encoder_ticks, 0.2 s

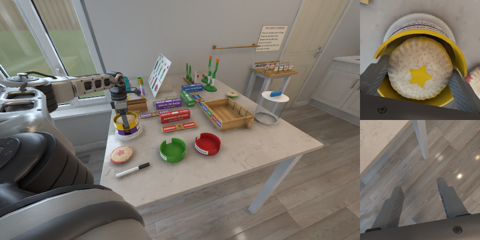R joints 105 45 -100 85 -86 64 14, 593 -208 1114, 43 21 -88, 44 -90 0, 50. L joints 98 89 -109 66 -85 80 -51, 328 648 966, 0 0 -100, -47 -88 0, 84. Torso joints 474. Base. Head 43 36. Camera 104 60 1364, 60 56 -58, 68 -73 0
3243,2560,915,3012,1068,2779,2211,50,3159,3060,807,2804,1078,2956,1471,84,474,0,0,2048,2537,2452

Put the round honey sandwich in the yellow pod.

3243,2560,915,3012,1068,2779,2210,50,3149,3058,802,2802,1085,2941,1470,83,474,0,0,2048,2537,2452
